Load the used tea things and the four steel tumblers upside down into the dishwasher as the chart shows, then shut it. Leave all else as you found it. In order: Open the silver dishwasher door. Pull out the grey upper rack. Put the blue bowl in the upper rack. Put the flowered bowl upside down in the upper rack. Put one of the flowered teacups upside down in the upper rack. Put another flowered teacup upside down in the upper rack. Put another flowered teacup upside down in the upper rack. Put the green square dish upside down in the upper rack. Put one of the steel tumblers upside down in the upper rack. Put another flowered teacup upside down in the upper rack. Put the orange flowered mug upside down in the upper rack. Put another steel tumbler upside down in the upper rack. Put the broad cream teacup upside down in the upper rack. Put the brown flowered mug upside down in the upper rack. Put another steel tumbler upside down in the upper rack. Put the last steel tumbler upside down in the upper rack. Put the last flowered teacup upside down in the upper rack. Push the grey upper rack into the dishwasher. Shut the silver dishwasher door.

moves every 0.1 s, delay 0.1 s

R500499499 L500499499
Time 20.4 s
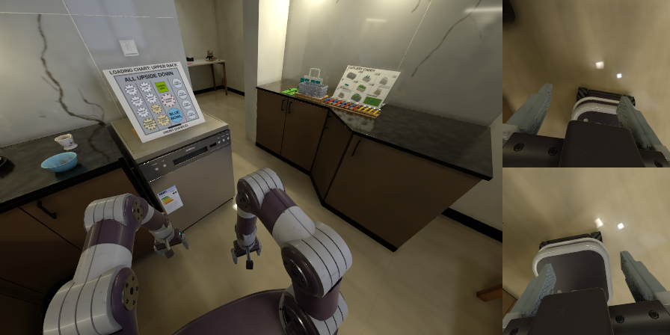C540 R495698329500600500594500534094e506574314 L413702338500600501594500534094e424584304 E480540

E507499
E527496
E556492
E588487
E617483
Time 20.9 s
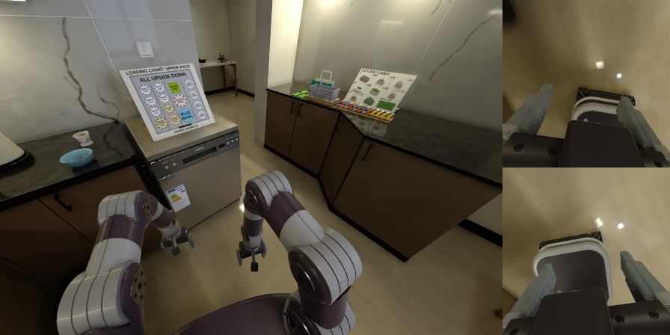C539 R504698329500600500597500526094e514574313 L423702345500600500597500526094e431585310 E485539

E641480
E657478
E664477
E662477
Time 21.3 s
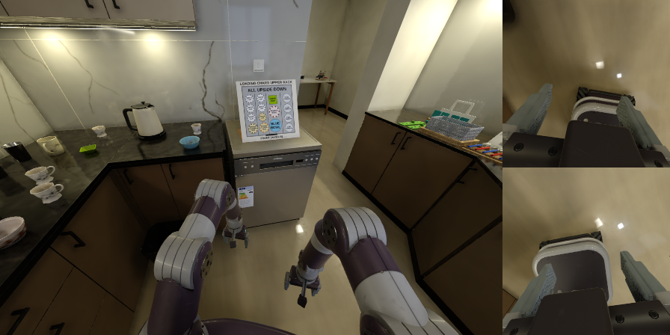C535 R556700312500600500596500472094e556576294 L494704368500600500596500472094e484586334 E516535

E652478
E633481
E606484
E573489
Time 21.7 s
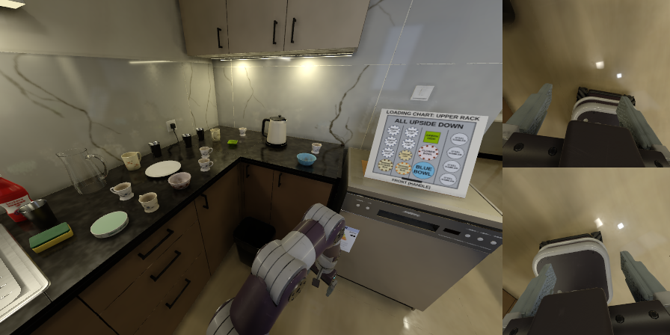C529 R597702260500600500559500419094e585578245 L582706342500600500559500419094e553589322 E554529

hold
hold
hold
hold
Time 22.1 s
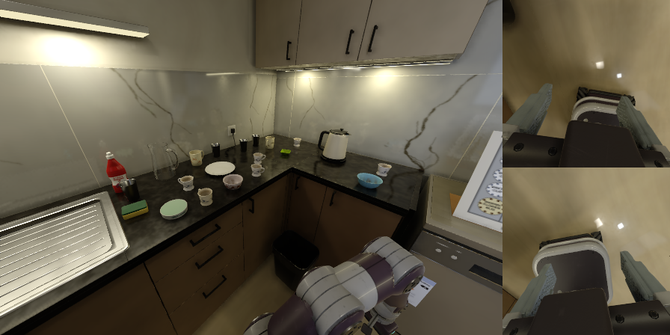C527 R602703235500600500537500407094e587579224 L608707318500600500537500407094e575590306 E569527

hold
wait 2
E496501
E478505
E449512
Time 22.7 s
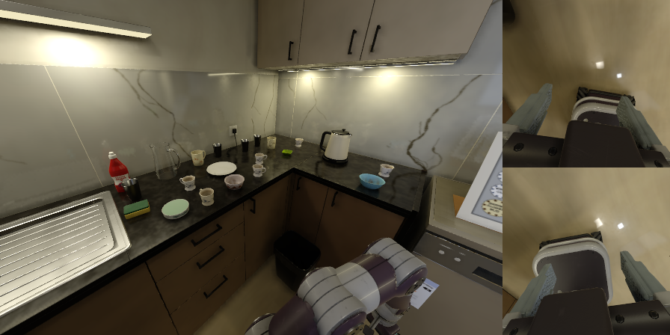C527 R602703235500600500537500407094e587579224 L608707318500600500537500407094e575590306 E569527

E415520
E384527
E361532
E349535
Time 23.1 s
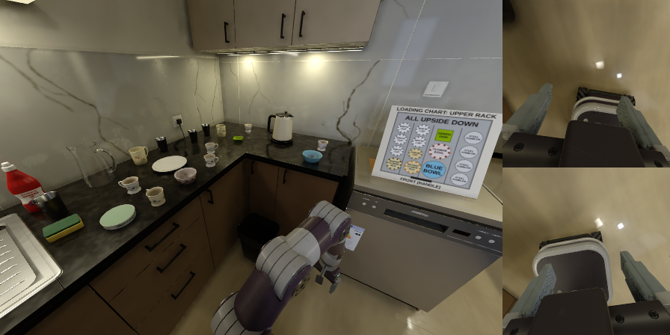C532 R592701271500600500567500426094e583577255 L569705350500600500567500426094e542588327 E548532

E350535
E363532
E387526
E419519
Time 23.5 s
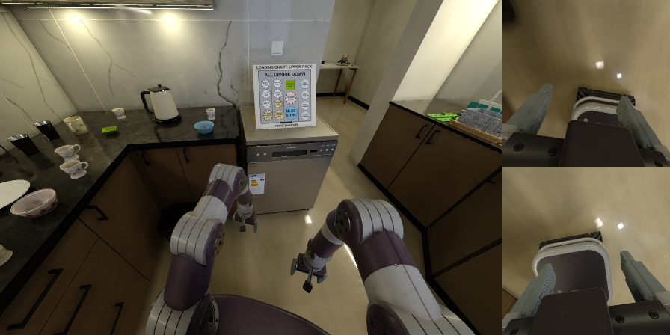C539 R556698313500600500596500473094e556574294 L494702368500600500596500472094e484585335 E516539

hold
hold
hold
hold
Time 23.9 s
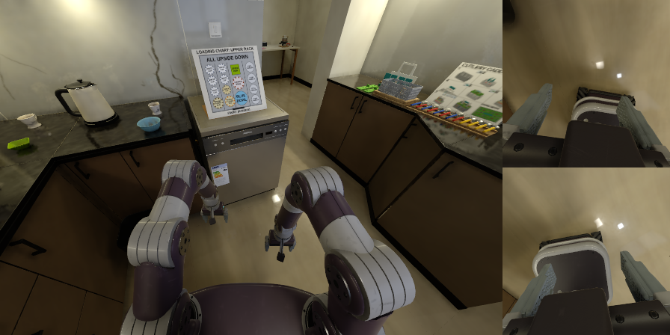C543 R530697325500600500600500500094e535573307 L456700362500600500600500500094e455583326 E500543

hold
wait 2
R505495525510497502500 L495487515509500500500
R510491550520493503500e516501494 L490475530519501500500e497491496
R518487563525491502500 L486467538524501501500
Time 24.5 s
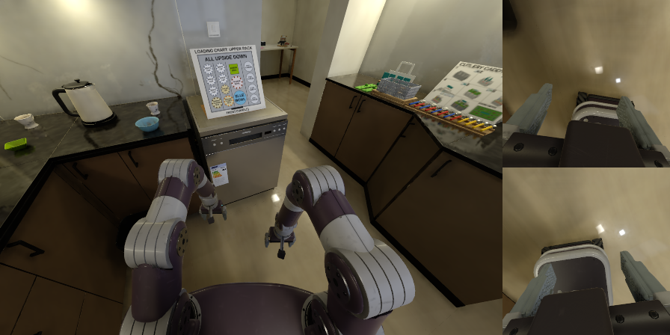C543 R531696332498600509600502503094e536572307 L454697366500600509600500500094e454582325 E500543

R525485566528490499500 L483463539526501502500
R534483565528491495500 L481460539527501503500
R542482562528492491500 L480460537527500504500
R548482556527493487500 L479458533527500504500
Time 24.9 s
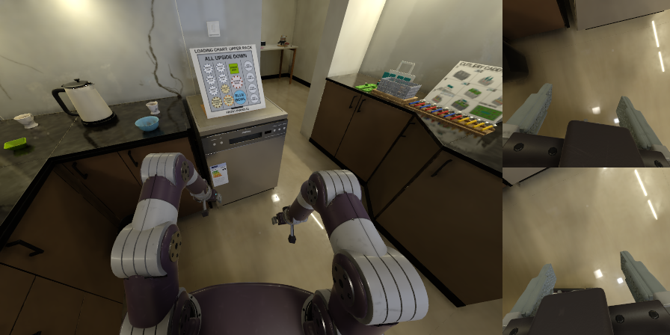C543 R540690356496591541599497516094e545573306 L448683380498591540600503499094e451572319 E500543

R552481550526494484500 L482454528526502502500
R557481543524496480500 L499452519523506495500
R560481537523497478500 L518452509518511488500
R562480530522498476500 L531452499513515484500
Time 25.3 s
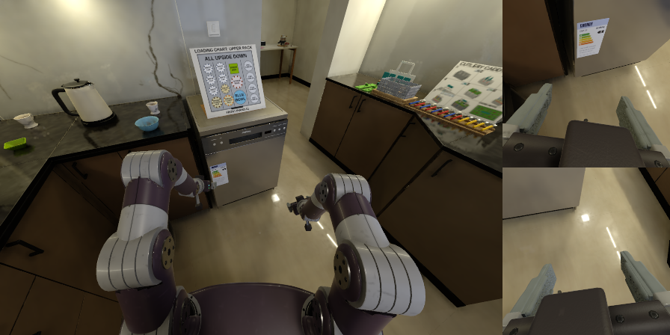C543 R564682380510567573592466519094e554579309 L443662393502569573600502495094e447566313 E500543

R562479524521498475500 L536453489509518482500
R558476520520494478500 L537454481506519481500
R553472517521489480500 L536454474504520482500
R548472509521488481500 L534454468502520483500
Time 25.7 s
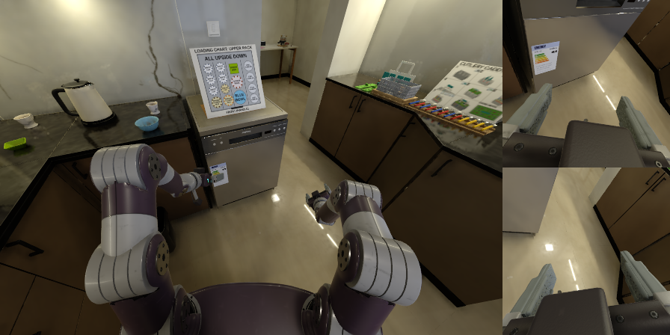C543 R586674390521541589577437511094e566588310 L456644389532556577595483473094e444556305 E500543

R546473501522489480500 L531454464501520485500
R543474493522492479500 L526455461500520487500
R540476486522495478500 L522456460500520489500
R537477480522498477500 L518457457499520491500
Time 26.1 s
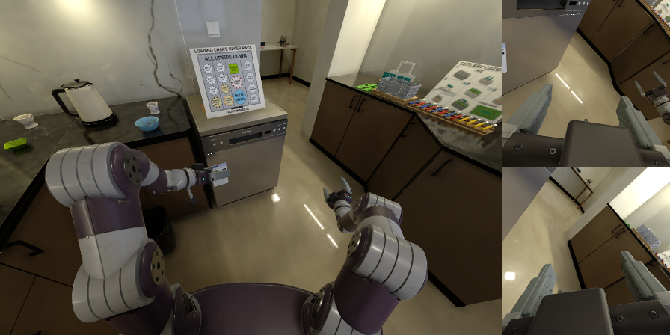C543 R608662391513503599551414496094e581598307 L469623372565543563576464446094e443548293 E500543

R534479475521500476500 L514457456499519494500
R529480471520501476500 L510457456499518497500
R525481468520502477500 L506458456499518500500
R521483467518503479500 L502460459499516502500
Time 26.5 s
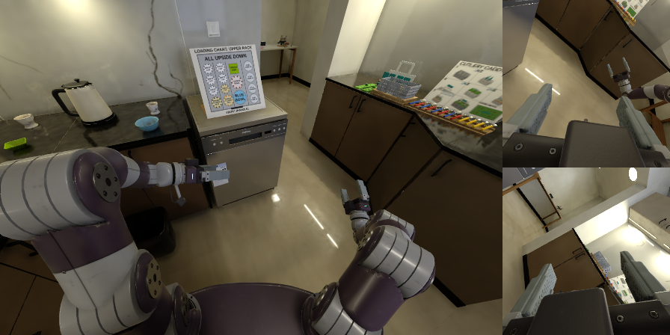C543 R621654381508471595520407470094e592610302 L475605354581538544557459429094e445541280 E500543

R515486470516504481500 L499465465499513504500
R508491481510503488500 L498479479500508503500
L498492492500504501500
hold
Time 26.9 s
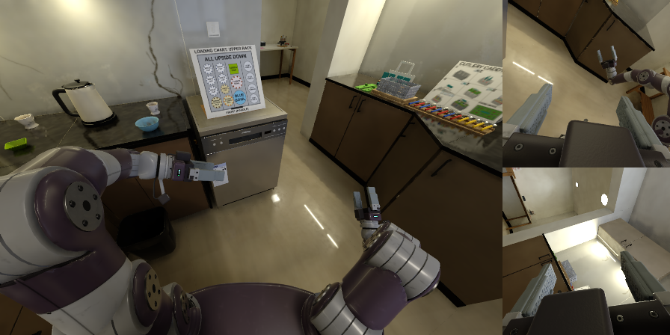C543 R627649371503454588498411454094e597618297 L475593343585542531548461422094e449538269 E500543

hold
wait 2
R499498499 L499499499
hold
L498499498
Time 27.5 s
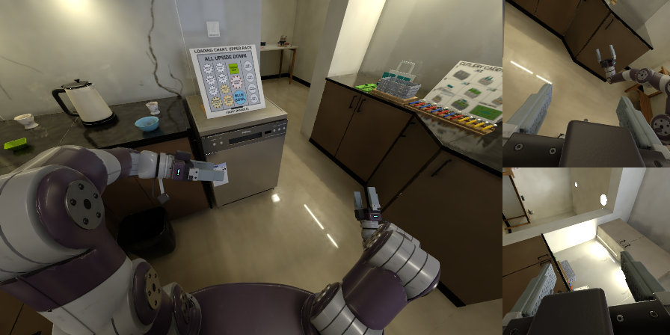C543 R627649371503453588498412453094e597618297 L475593343585542530547461421094e449538269 E500543

R500498499
L499499499
hold
B501502501
B505506503
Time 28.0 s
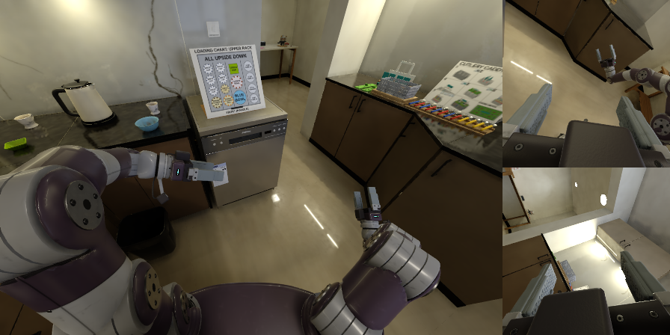C543 R627649371503453588498412453094e597618297 L475593343585542530548461421094e449538269 E500543

B510513505
B515521508
B521529511
B526535514
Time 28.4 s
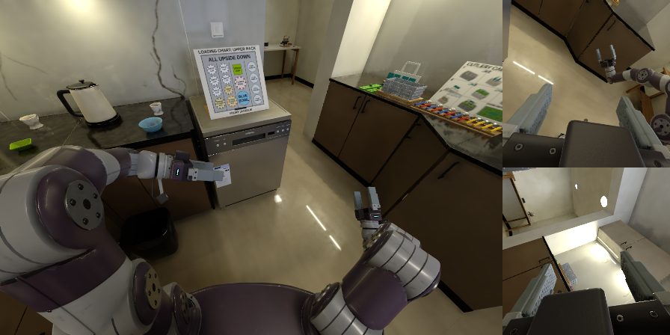C543 R626649371503453588498412453094e596618297 L474593343585542531548461421094e448538269 E500543

B530541517
B533546519
B536550520
B538554521
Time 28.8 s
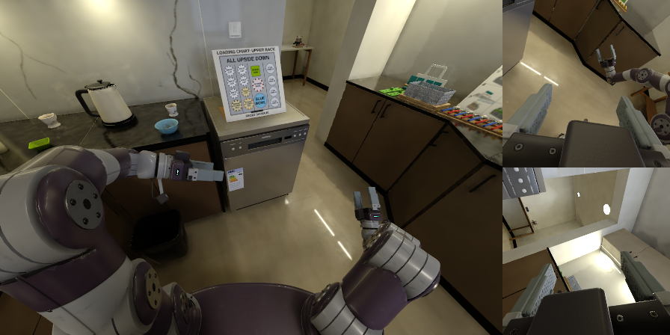C543 R627649371503453588498412453094e594618299 L474593343585542531548461421094e445538270 E500543

B540557523
B541558523
B543559524
B543559524
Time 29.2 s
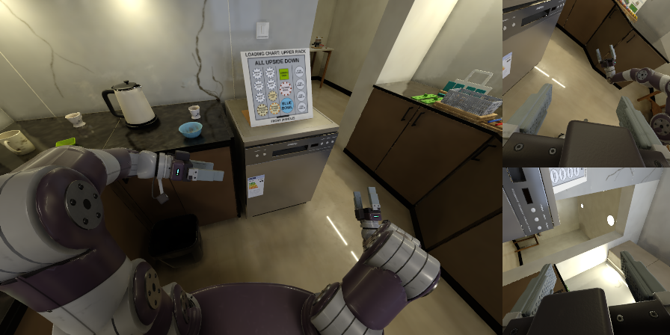C543 R627649371503453588498412453094e594618300 L474593343585542530548461421094e445538271 E500543

B541557523
B539555522
B537552521
B534548519
